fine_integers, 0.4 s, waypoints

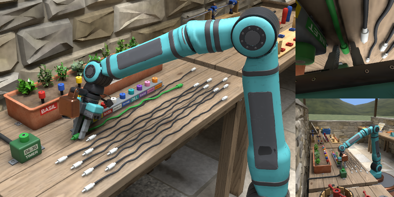R 633 339 816, -3 50 -87, -100 -7 0, 26. Camera -297 969 1527, 61 -65 -46, -72 -69 1
63301,33923,81598,-19980,18681,5360,2633

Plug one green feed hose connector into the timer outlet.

63289,33906,81571,-19980,18682,5358,1933
